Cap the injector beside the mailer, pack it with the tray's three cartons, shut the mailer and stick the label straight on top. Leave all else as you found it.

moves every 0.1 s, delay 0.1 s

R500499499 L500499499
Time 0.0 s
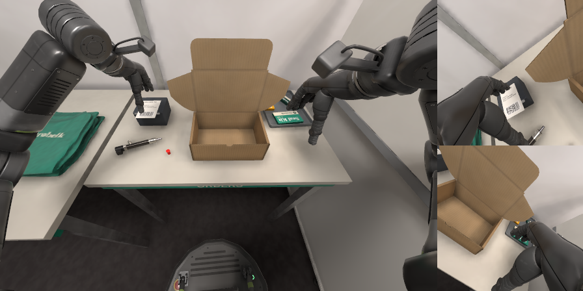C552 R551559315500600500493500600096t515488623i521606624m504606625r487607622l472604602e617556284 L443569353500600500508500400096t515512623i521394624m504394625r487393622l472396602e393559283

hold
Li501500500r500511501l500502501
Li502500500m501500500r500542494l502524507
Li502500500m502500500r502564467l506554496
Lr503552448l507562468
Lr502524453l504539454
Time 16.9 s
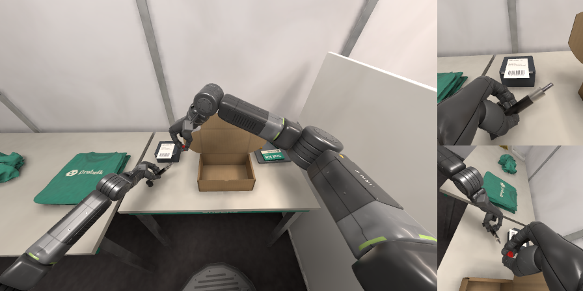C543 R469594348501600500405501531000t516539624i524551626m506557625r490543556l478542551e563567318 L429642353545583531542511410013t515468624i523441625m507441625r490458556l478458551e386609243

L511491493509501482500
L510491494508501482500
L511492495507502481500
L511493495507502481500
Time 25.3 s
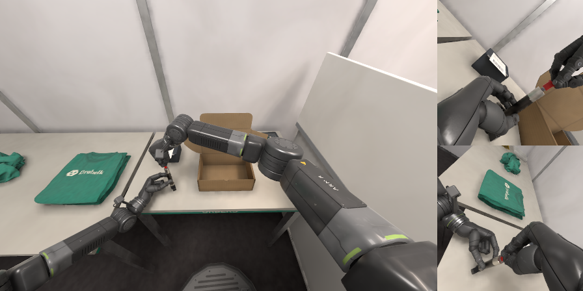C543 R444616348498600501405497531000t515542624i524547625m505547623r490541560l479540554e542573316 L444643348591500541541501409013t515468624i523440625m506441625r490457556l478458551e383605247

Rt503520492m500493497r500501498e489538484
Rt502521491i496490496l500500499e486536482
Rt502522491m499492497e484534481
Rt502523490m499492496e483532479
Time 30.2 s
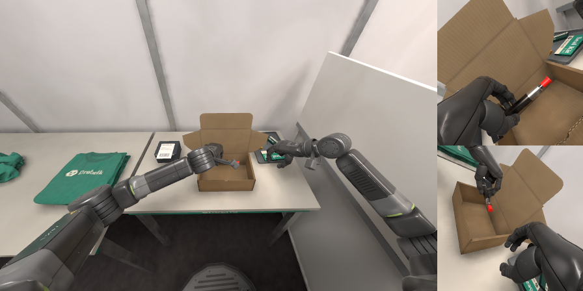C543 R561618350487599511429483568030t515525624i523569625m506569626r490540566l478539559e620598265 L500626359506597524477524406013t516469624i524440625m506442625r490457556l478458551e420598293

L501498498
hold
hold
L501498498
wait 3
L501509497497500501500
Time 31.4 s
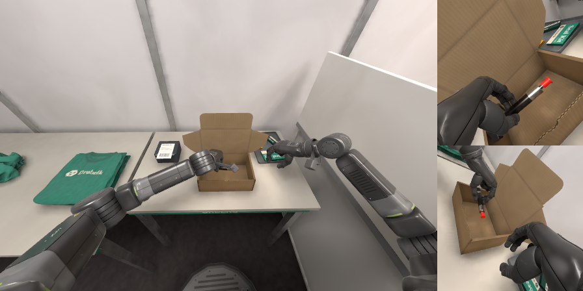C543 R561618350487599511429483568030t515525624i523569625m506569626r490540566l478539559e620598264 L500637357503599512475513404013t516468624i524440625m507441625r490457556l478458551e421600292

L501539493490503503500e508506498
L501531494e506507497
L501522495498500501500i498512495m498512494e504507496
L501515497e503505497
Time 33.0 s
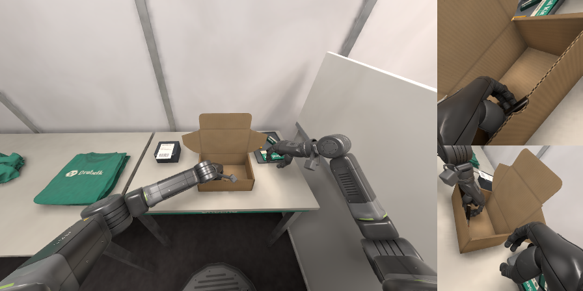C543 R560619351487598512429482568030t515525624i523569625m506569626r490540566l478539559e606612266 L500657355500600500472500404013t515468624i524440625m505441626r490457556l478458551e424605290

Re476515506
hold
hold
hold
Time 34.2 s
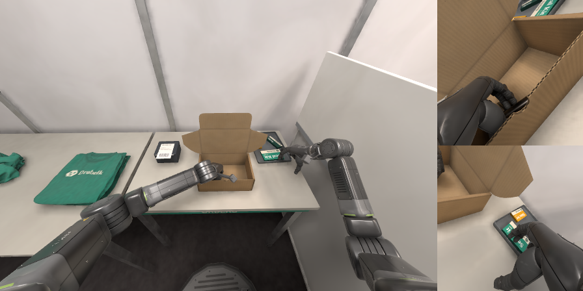C543 R585635361498600502460498591085t515497624i523597626m506596626r490540566l478539559e599617268 L499656355500600500472500404020t515472624i524436625m505438626r490457556l478458551e424605290

R515508506499506498500 L499469501t500506500m501491499r500501504l500502504
L498465502i500496500r500502506l501501506
L489460504501500499500m501499500r500502505
L477457507503499498500r500500503l501500504e478481505
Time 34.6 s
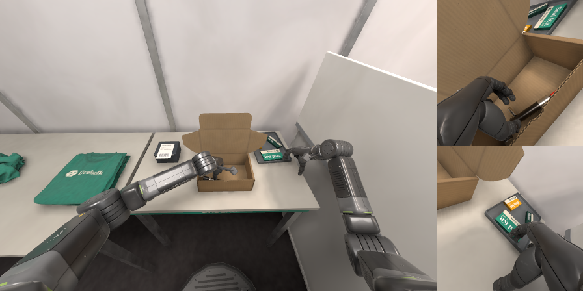C543 R591638364499600500467500594088t515496624i523598626m506598626r490540566l478539559e599616270 L499644355500600501472501404037t515479624i524428625m506427625r490459562l478461556e423601292

L463460503504499498500r500500502
L454465496505499498500r500500502
R499498499 L449474484505499498500
L446483475505498499500
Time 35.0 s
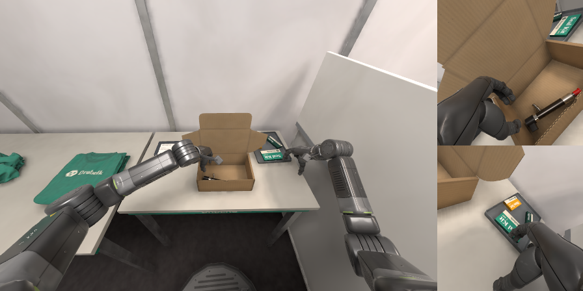C543 R591638364500600500467500594088t515496624i523598626m506598626r490540566l478539559e599616269 L484628356503600507473507404037t515479624i524428626m506427625r490459565l479460559e410595291

L446494469505498499500
L447501469504498499500e451493456
L448508473504499499500e455490454
L450511479504499499500e461488455
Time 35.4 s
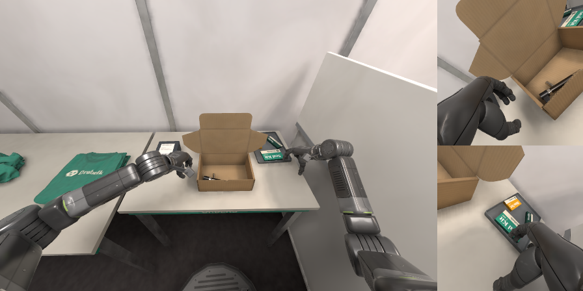C543 R591638364500600500467500594088t515496624i523598626m506598626r490540566l478539559e599616270 L463627345504599514476514404037t515479624i524428626m506427625r490459566l479460559e390593276

L459512485e471489463
L470509491501499500500
L484505496
L494502499
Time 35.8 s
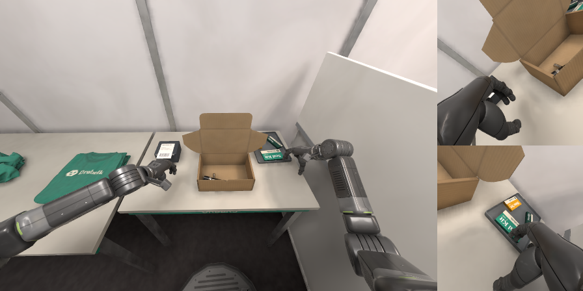C543 R591638364500600500467500594088t515496624i523598626m506598626r490540566l478539559e599616270 L448631340504598517477518404037t515479624i524428626m506427625r490459566l479460559e378589261

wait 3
L500499499
hold
R499499500 L499499500
hold
hold
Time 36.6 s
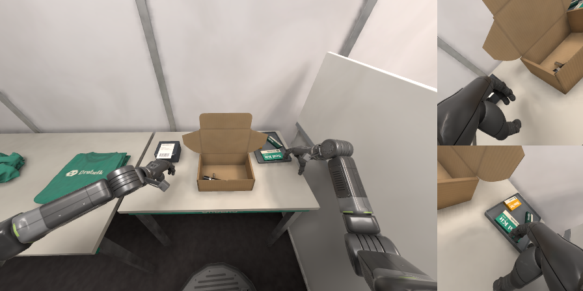C543 R591638364500600500467500594088t515496624i523598626m506598626r490540566l478539559e599616270 L447631340504598517477517404037t515479624i524428626m506427625r490459566l479460559e377588260

R499499499
hold
hold
B503500500
B513502500
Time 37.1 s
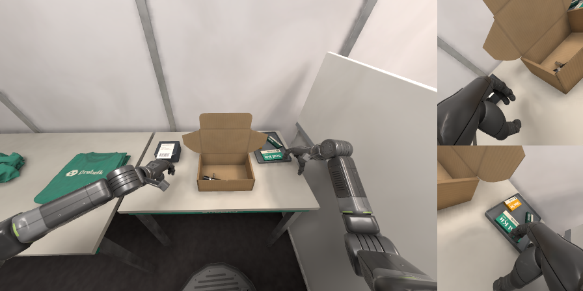C543 R591638364500600500467500594088t515496624i523598626m506598626r490540566l478539559e599616270 L447631340504598517477517404037t515479624i524428626m506427625r490459566l479460559e377588260

B527504499
B539505498
B549506498
B554507498
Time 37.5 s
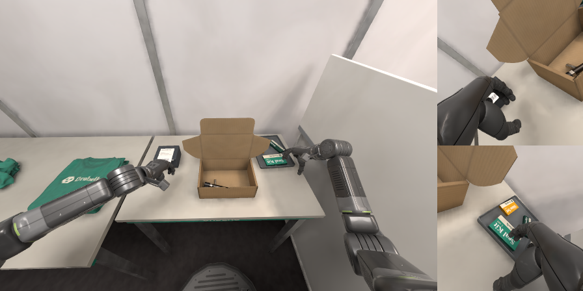C542 R590638365500600500467500594088t515496624i523598626m506598626r490540566l478539559e599616269 L447631341504598517477518404037t515479624i524428626m506427625r490459566l479460559e377588259

B554508498
B550507498
B542506498
B531504499
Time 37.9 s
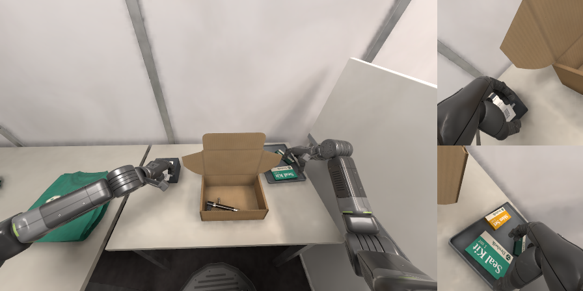C543 R591638363500600500467500594088t515496624i523598626m506598626r490540566l478539559e600616266 L447632340504599517477517404037t515479624i524428626m506427625r490459566l479460559e377588256

B519502500
hold
hold
hold
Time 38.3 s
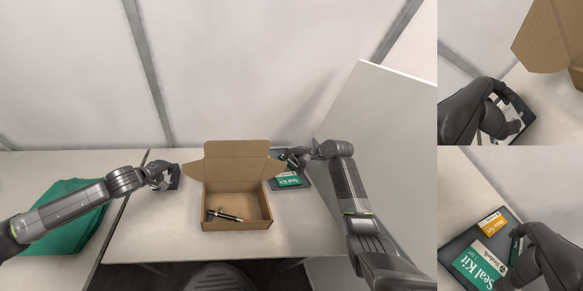C543 R591638363500600500467500594088t515496624i523598626m506598626r490540566l478539559e600616268 L447631339504598517477517404037t515479624i524428626m506427625r490459566l479460559e376588258

hold
hold
hold
L500500500
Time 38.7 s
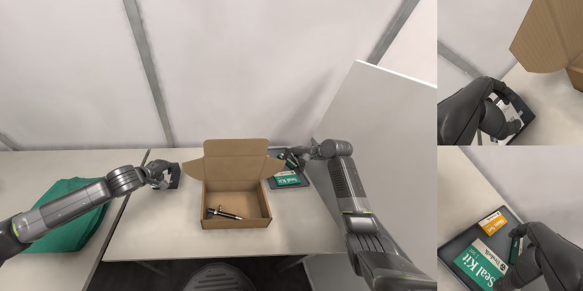C543 R591638364500600500467500594088t515496624i523598626m506598626r490540566l478539559e599616270 L447631340504598517477517404037t515479624i524428626m506427625r490459566l479460559e377588260

hold
hold
R497510494504501501500
R494522490508502501500
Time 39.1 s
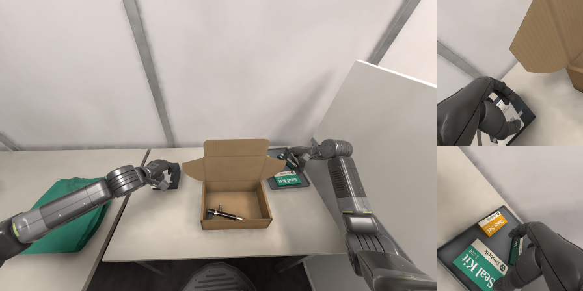C543 R591638364500600501467499594088t515496624i523598626m506598626r490540566l478539559e599616270 L447631340504598517477517404037t515479624i524428626m506427625r490459566l479460559e377588260

R493527488509502501500
R494523490508502501500
R497517493
R498511497
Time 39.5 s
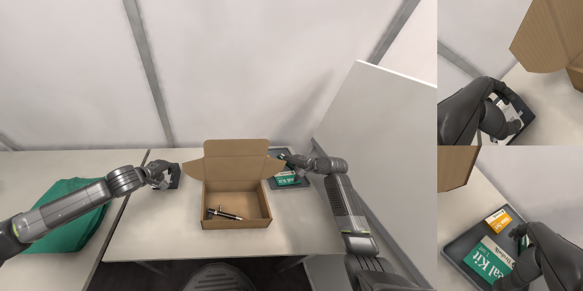C543 R588648360498599512470488595088t515496624i523598626m506598626r490540566l478539559e596623259 L447631340504598517477517404037t515479624i524428626m506427625r490459566l479460559e377588260

R500508500
R500510500500500500500
R500508500
R500505500
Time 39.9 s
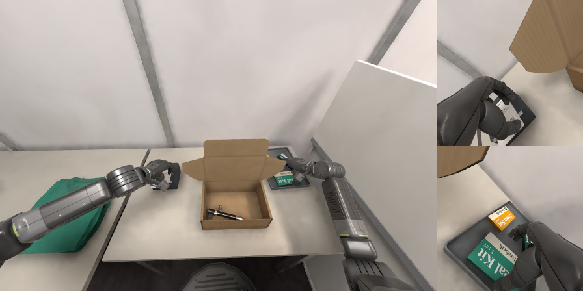C543 R588652360498599512470488595088t515496624i523598626m506598626r490540566l478539559e595624257 L447631340504598517477517404037t515479624i524428626m506427625r490459566l479460559e377588260

R499502501
hold
R499499503
R499499503
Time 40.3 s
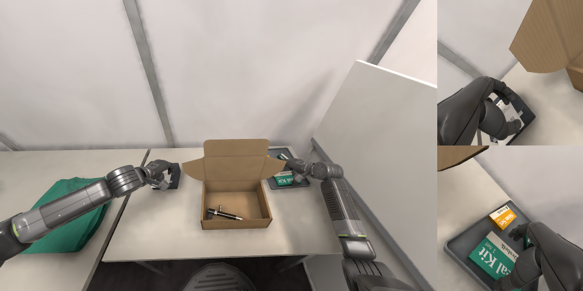C543 R588653361498599512470488595088t515495624i523598626m506598626r490540566l478539559e595624257 L447631340504598517477517404037t515479624i524428626m506427625r490459566l479460559e377588260

R499499503
R500499502 L500499500
R500497500
R500494498499500500500
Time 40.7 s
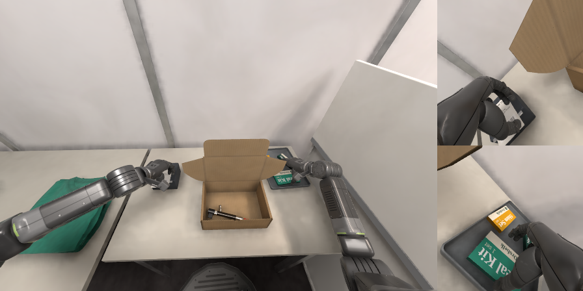C543 R588653362498599512470488595088t515495624i523598626m506598626r490540566l478539559e594624258 L447631340504598517477517404037t515479624i524428626m506427625r490459566l479460559e377588260

R501490497494500499500
R502488498489500498500
R502491499490500498500
hold
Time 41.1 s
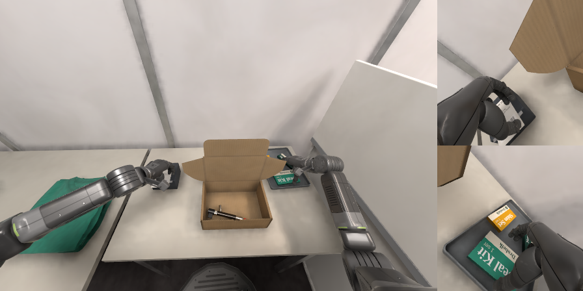C543 R588650361500600503470497595088t515495624i523598626m506598626r490540566l478539559e596622262 L447631340504598517477518404037t515479624i524428626m506427625r490459566l479460559e377588260

hold
hold
R500506499
R500514499500499500500
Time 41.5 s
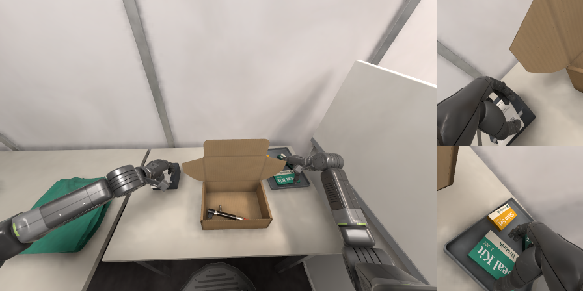C543 R588650360500600500470500595088t515495624i523598626m506598626r490540566l478539559e597621263 L447631340504598517477517404037t515479624i524428626m506427625r490459566l479460559e377588260

R499517499
R499514500
R499508499
R500503499
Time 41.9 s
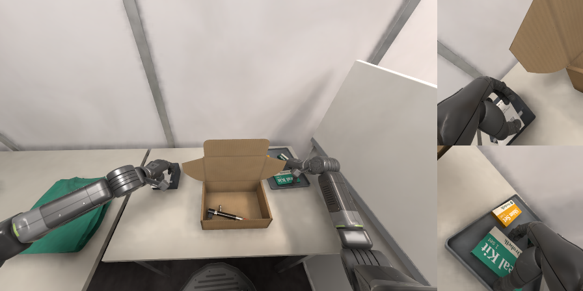C543 R588656360500600500469500595088t515496624i523598626m506598626r490540566l478539559e595622262 L447631340504598517477517404037t515479624i524428626m506427625r490459566l479460559e377588260

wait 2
Rt500504500i500496500m500496500
hold
Rt500504500
Rt500504500i500497500m500496500
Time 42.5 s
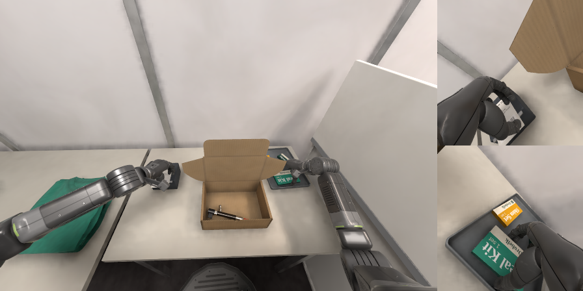C543 R588657360500600500469500595080t515500625i523594626m506595626r490540566l478539559e595622262 L447631340504598517477517404037t515479624i524428626m506427625r490459566l479460559e377588260

Rt500504500i500496500m500496500
Rt500504500m500496500
Rt500499500i500501500m500496500
Rm500495500
hold
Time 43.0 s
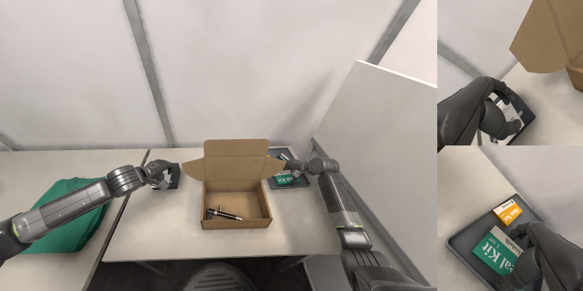C543 R588657360500600500469500595075t515502624i523593626m506590626r490540566l478539559e595622262 L447631340504598517477517404037t515479624i524428626m506427625r490459566l479460559e377588260

Rt500505500i500499500m500500499
Rt501511500i500496500m500499499r500500498l501500498
Rt501515500i500494500m500497499r500500497
R500492500t500511500m500494499l501501497
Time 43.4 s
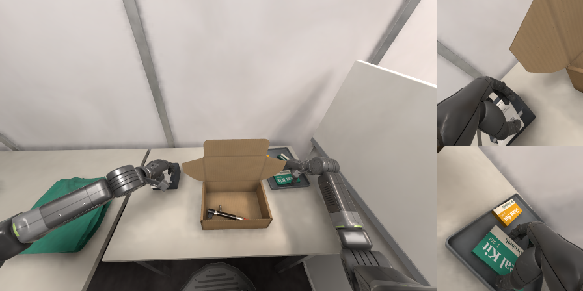C543 R588657360500600500469500595073t515504624i523593626m506590625r490540565l479539559e595622262 L447631340504598517477517404037t515479624i524428626m506427625r490459566l479460559e377588260

R500479500t500511500i500493500m500492499r500500497
R500468494t500511500r500500497l501500498
R499464483501500501500l500500498e507499492
R498466467500500503500t500512500m500493500r500500497l500500498
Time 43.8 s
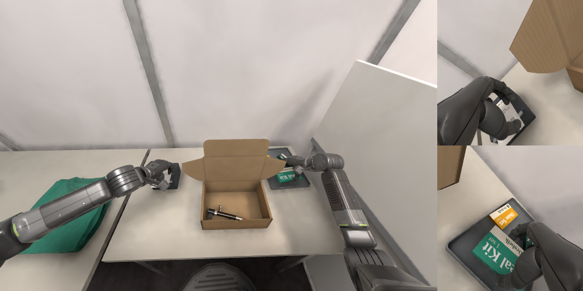C543 R588648359500600500469500595071t515504624i524591625m506589625r490540562l479540556e597621263 L447631340504598517477517404037t515479624i524428626m506427625r490459566l479460559e377588260

R495471451499500504500
R490475442496499504500r500501497l500501498
R483477440493498505500
R476478443491497505500
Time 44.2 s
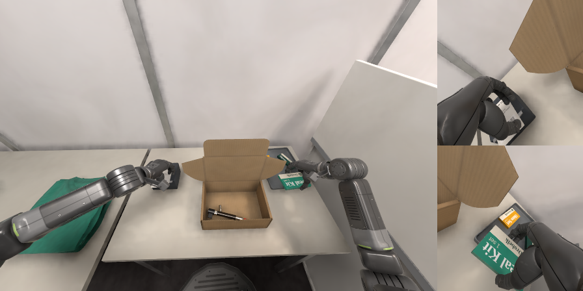C543 R585637340495600498468500595071t514504624i524591625m507589625r490541559l479540553e601622251 L447631340504598517477517404037t515479624i524428626m506427625r490459566l479460559e376588260

R469478448488497505500t501512500r500501498l500501498
R460477456486497504500e509494500
R451477465485497503500e523481514
R444479476486497502500r499501499e531470528
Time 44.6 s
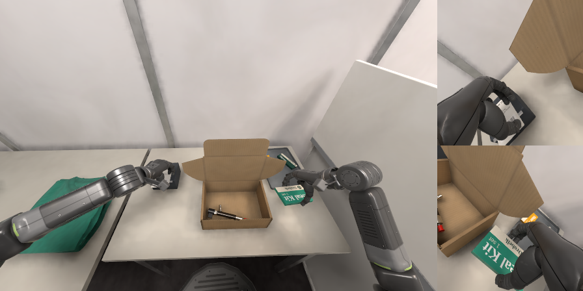C543 R571628319490598483464513593071t515504624i524591625m507589625r490542557l478541551e604621244 L447631340504598517477518404037t515479624i524428626m506427625r490459566l479460559e377588260

R439482486489499500500e526466544
R437487497496503498500e504479552
R438494506504506495500e478499551
R444502513512508494500e472506542
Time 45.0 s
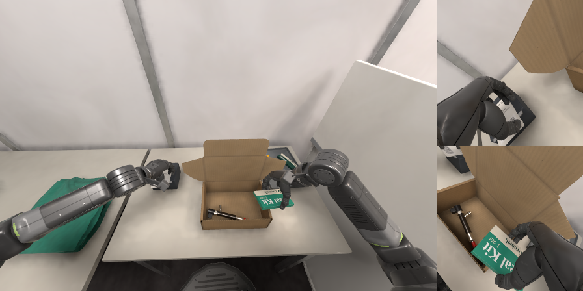C543 R547622314492596473466523591071t515504624i524591625m507589625r490542556l478542551e612610260 L447631340504598517477518404037t515479624i524428626m506427625r490459566l479460559e376588260

R455510515518510493500e474508526
R470515514518509494500e480511509
R480517511514506496500e484513499
R489515508509504498500
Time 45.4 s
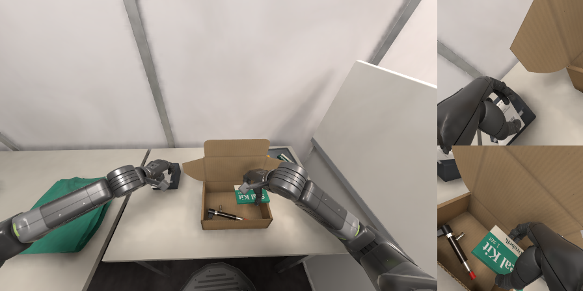C543 R531626321499600495479505598071t515504624i524591625m507589625r490542556l478542551e602614271 L447631340504598517477518404037t515479624i524428626m506427625r490459566l479460559e377588260

R495508504
hold
R501500500
hold
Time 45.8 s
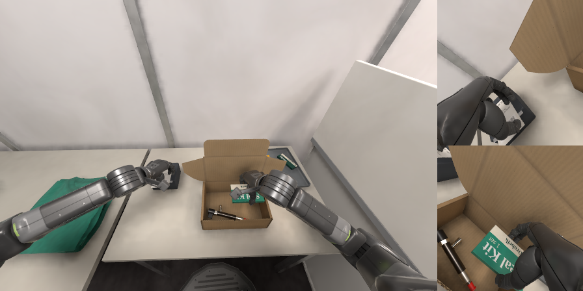C543 R529629323500600500481500598071t515504624i524591625m507589625r490542556l478542551e598617270 L447631340504598517477517404037t515479624i524428626m506427625r490459566l479460559e377588260

R501502500
R501514500
R502528500
R502541500500501500500
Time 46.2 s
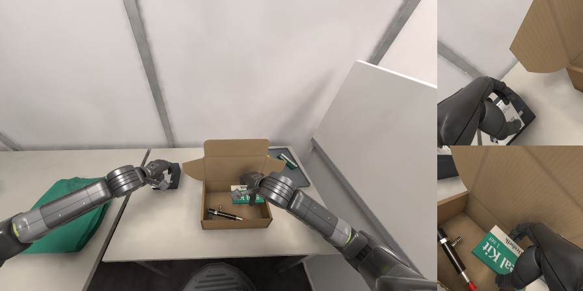C543 R529633323500600500481500598071t515504624i524591625m507589625r490542556l478542551e599617269 L447631340504598517477518404037t515479624i524428626m506427625r490459566l479460559e377588260

R501546500
R500544500
R500536499
R500524500
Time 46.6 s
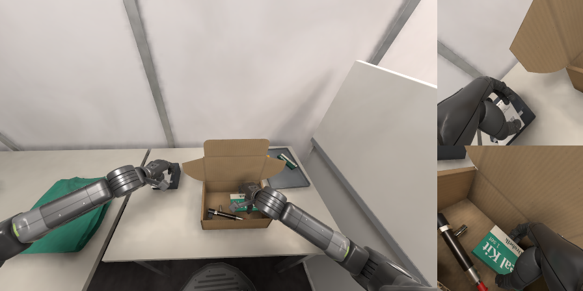C543 R529651323500600500482500598071t515504624i524591625m507589625r490542556l478542551e601620260 L447631340504598517477518404037t515479624i524428626m506427625r490459566l479460559e377588260

R500516500
R500508500
hold
hold
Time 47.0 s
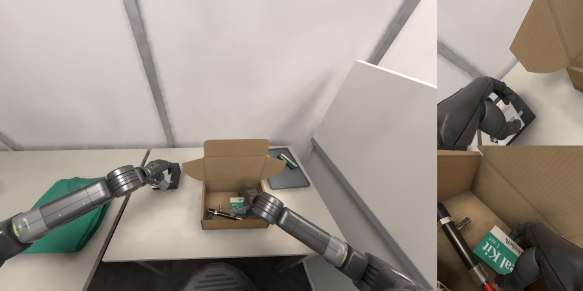C543 R529657323500600500482500598071t515504624i524591625m507589625r490542556l478542551e600621257 L447631340504598517477518404037t515479624i524428626m506427625r490459566l479460559e377588260

hold
hold
R501499500
R501500501
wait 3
Rt501506500i500497500m500497500 L491499491500505500500t500495500i500505500m500505500
R500499500t499500500i500499500m500499500 L482499481499512500500
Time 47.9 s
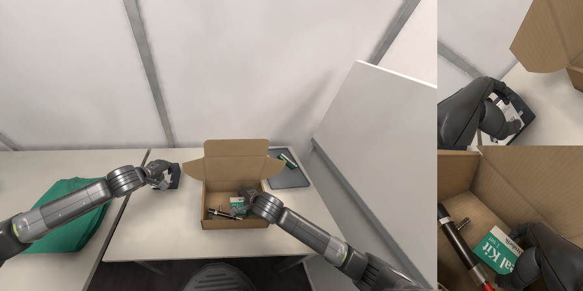C543 R529657323500600500482500598071t515504624i524591625m507589625r490542556l478542551e600621257 L447631340504598517476518404037t515479624i524428626m506428625r490459566l479460559e377588260

Rt500499500i500501500m500501500 L474499471498518500500
R500497499t500499500i500502500m500502500 L472498466498522500500t501495499i499503499m500503499
R500487499t500499500i500503500m500503500e503496506 L470498463500524499500t500499500i500501500m500501500
R501475499t500498500i500503500m500503500 L471499463501523499500t501495499i500503499m500503499
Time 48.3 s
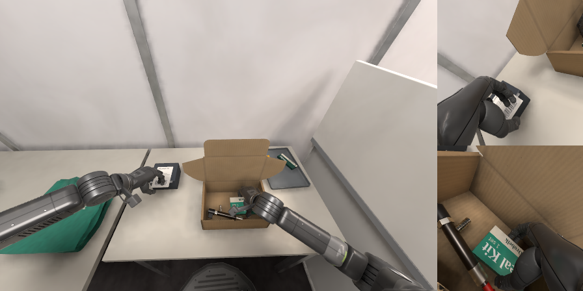C543 R530656323500600500482500598075t515502624i524593625m507591625r490542556l478542551e601621257 L437631328508599513452516413025t515473624i523434625m506433625r490459566l479460559e368577248

R501463497497502502500t500494500i500505500m500506500r500500503l500500502 L475500467501518500500t501489497i499506499m500506498r500500497l500500498
R500456493493504504500t500495500i500503500r500499504l500499503 L481500473501513500500t500501500i500499500m500499500r500501500l500501500
R502452487488507508500r501497504l501497504 L489500484501507500500t499505501r500500501
R507452482484509511500r500499505l501498505 L496500494500503500500r500500502
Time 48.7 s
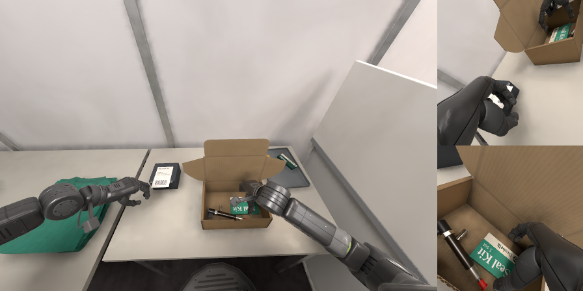C543 R529641321496600495486505599086t515497624i524598625m507596625r490542559l478541553e601619263 L428631316512598513434518427018t515468623i523436625m506435624r490460565l478461558e364563234

R515458483482512513500r500500504l500500503e505492511
R522466487483514513500r500500504l500500503e518483507
R530477493484517512500r500500502e533474499
R537486499486519511500r500500502l501499502e537473488
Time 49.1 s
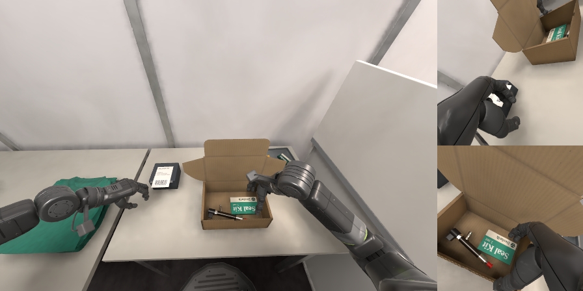C543 R535625314476594475500526597086t515496624i524597625m507597625r490540564l478539558e603615267 L427631315512598513433518428026t515474624i524433625m506433625r490460566l478461559e363562232

R545497507488521509500 L501499500
R550506514490522507500r500500501
R554513521493523505500
R556519528495523503500
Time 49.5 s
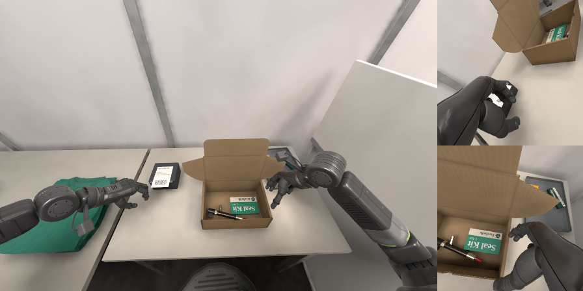C543 R552624317457585471524542588086t515496624i524597625m507597625r490540566l479539559e616607259 L427631315512598513433517428026t515474624i524433625m506433625r490460566l478461559e363562232

R554522532498521501500
R552523536500520499500
R547523539502518497500
R545523542503517495500e490509509
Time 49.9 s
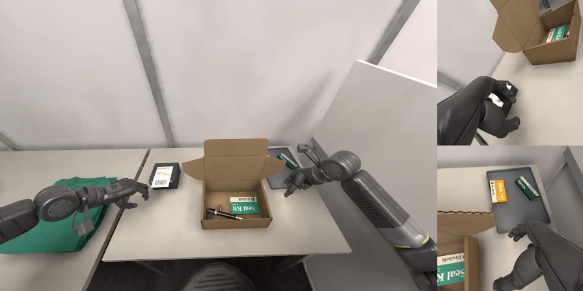C543 R573633331448584483547545576086t515496624i524597625m507597625r490540566l479539559e620604252 L427631315512598513433517428026t515474624i524433625m506433625r490460566l478461559e363562232

R542522545503515494500e486511516
R538520547504514492500
R534517551505513490500
R531514555506511488500
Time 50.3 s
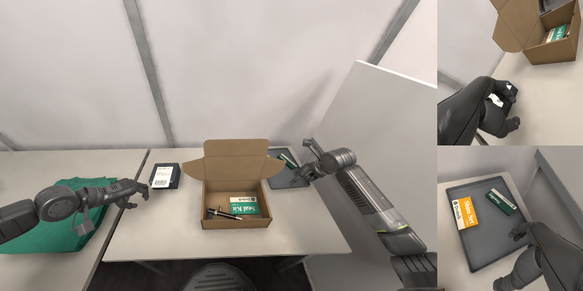C543 R590642349453588497565537566086t515496624i524597625m507597625r490540566l479539559e616607258 L427631315512598513433517428026t515474624i524433625m506433625r490460566l478461559e363562232

R524508559507508486500
R517502562507506483500
R506495562506502480500
R497489558505499479500
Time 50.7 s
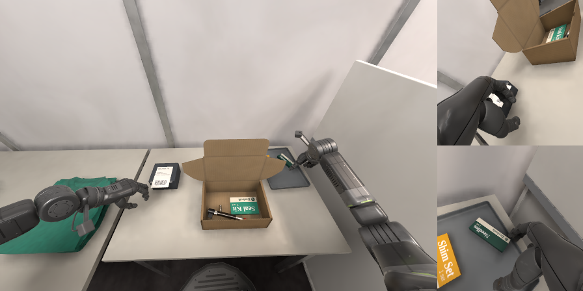C543 R601646373471595508578518560086t515496624i524597625m507597625r490540566l479539559e607607274 L427631315512599513433517428026t515474624i524433625m506433625r490460566l478461559e363562232

R491494544503499483500
R490502527502500488500
R493505512
hold
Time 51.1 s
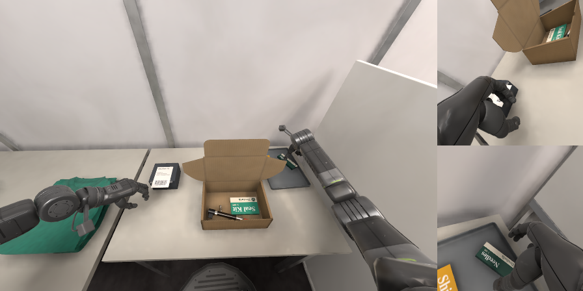C543 R600645388490599511579501561086t515496624i524597625m507597625r490540566l479539559e597604288 L427631315512599513433517428026t515474624i524433625m506433625r490460566l478461559e363562232

hold
hold
hold
R500502499t500506500i500494500m500495500
R500504499t500512500i500488500m500489500
